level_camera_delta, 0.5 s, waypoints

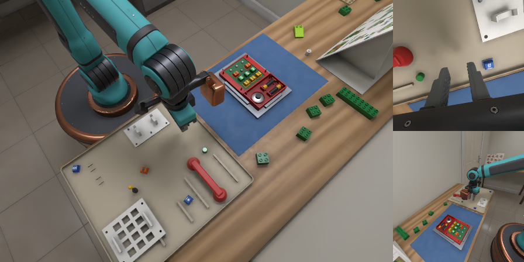R -63 573 295, 0 100 1, -54 0 84, 27. Camera 646, -3 91 42, 100 3 0

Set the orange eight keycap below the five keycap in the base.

R392514381499589501500
